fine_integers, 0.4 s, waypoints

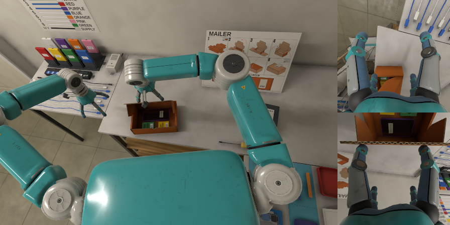R 469 67 1019, 38 -1 -92, 67 69 27, 126, tips 0 -73 123, 71 0 124, 0 72 123, -73 0 123. L 477 357 919, 1 0 -100, 73 68 0, 126, tips 0 73 123, 72 0 123, 0 -73 123, -73 0 123. Base. Camera -10 -69 1653, 48 8 -87, -6 -99 -13
46943,6660,101902,10995,25448,2072,12610,0,-7258,12341,7074,0,12410,0,7243,12349,-7335,0,12327,47736,35661,91888,12454,28787,15,12610,0,7285,12320,7245,0,12291,0,-7273,12332,-7287,0,12319,0,0,0

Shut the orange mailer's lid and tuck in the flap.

41419,7553,96395,11083,25651,1932,12610,0,-7285,12330,7446,0,12221,0,7275,12336,-7301,0,12341,48651,34895,91802,12361,28580,109,12610,0,7276,12324,7237,0,12298,0,-7264,12339,-7278,0,12325,-19,-5,0
